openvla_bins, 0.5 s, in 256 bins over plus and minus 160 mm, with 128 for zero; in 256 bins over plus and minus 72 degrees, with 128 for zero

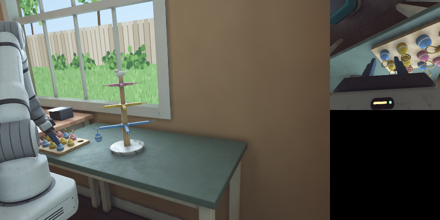R -564 160 1199, 33 83 45, -65 -15 75, 52. Camera 487, -5 -97 -24

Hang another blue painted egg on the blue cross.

137 150 141 127 128 128 121
